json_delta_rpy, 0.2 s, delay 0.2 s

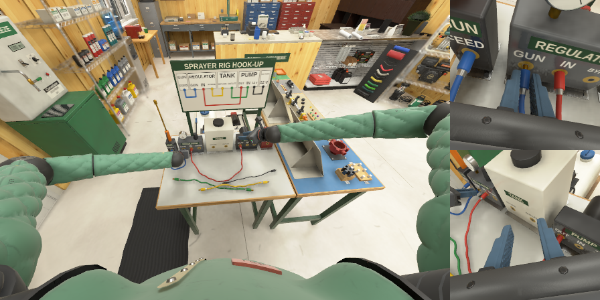R 788 -121 230, 54 64 -54, 77 -64 0, 34. L 824 270 60, 80 5 -60, 7 -100 0, 15. Base. Head -1 48. Camera 144 -2 835, 66 -2 -75, -2 -100 0

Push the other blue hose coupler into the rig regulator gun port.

{"left": {"position": {"x": 4.4, "y": 0.3, "z": 0.0}, "grip": 0.00}}
